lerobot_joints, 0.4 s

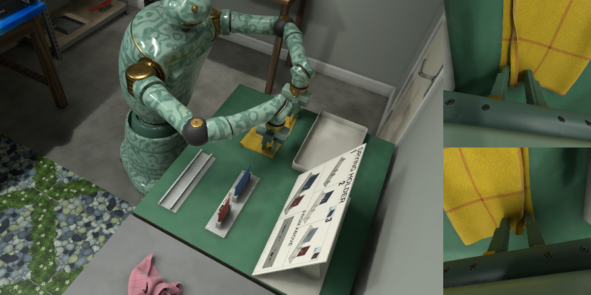R joints 110 24 -86 82 127 -115 6, 622 -116 18, -1 0 -100, 100 0 -1, 26. L joints 118 25 -97 83 -116 104 116, 620 115 19, 0 0 -100, -100 -1 0, 26. Torso joints 118. Base. Camera 862 -1025 1042, -29 60 -75, 87 49 6
{"right_j1.pos": 110.0, "right_j2.pos": 24.3, "right_j3.pos": -85.6, "right_j4.pos": 82.3, "right_j5.pos": 126.9, "right_j6.pos": -115.3, "right_j7.pos": 6.4, "right_grip.pos": 24, "left_j1.pos": 117.5, "left_j2.pos": 24.6, "left_j3.pos": -96.9, "left_j4.pos": 83.4, "left_j5.pos": -116.5, "left_j6.pos": 104.3, "left_j7.pos": 116.0, "left_grip.pos": 24, "t1.pos": 117.9, "forward.pos": 0.0, "left.pos": 0.0, "turn_left.pos": 0.0}

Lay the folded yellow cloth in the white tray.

{"right_j1.pos": 111.9, "right_j2.pos": 21.2, "right_j3.pos": -84.8, "right_j4.pos": 74.3, "right_j5.pos": 129.0, "right_j6.pos": -117.8, "right_j7.pos": 3.0, "right_grip.pos": 24, "left_j1.pos": 119.4, "left_j2.pos": 21.4, "left_j3.pos": -97.4, "left_j4.pos": 75.2, "left_j5.pos": -115.1, "left_j6.pos": 106.1, "left_j7.pos": 110.0, "left_grip.pos": 24, "t1.pos": 117.9, "forward.pos": 0.0, "left.pos": 0.2, "turn_left.pos": 0.0}
